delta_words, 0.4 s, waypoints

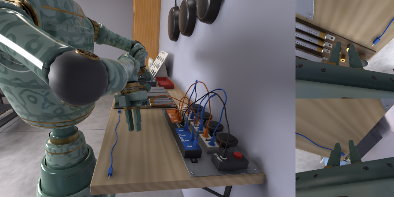R -38 287 492, 15 94 -31, 83 -29 -48, 21. L -35 277 853, 4 98 19, -96 9 -26, 21. Base. Camera 1214, 1 34 94, 100 -3 0

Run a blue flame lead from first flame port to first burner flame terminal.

R left 43 down 25 near 63 tipnear 19 ccw 14 tipleft 13 L left 77 down 33 near 10 tipaway 21 cw 4 tipleft 7 B500500500
